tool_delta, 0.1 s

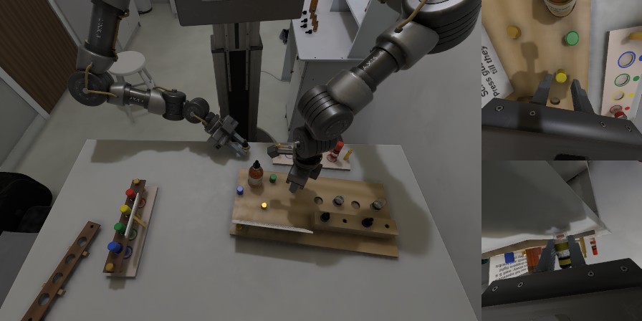R 4 641 458, 75 53 -40, 47 0 88, 23. L 156 601 309, 0 100 0, 47 0 89, 36. Base. Camera 666, -1 84 54, 100 1 0

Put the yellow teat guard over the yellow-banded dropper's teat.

R500500500500500500477 L500499518500500500500 B500500500
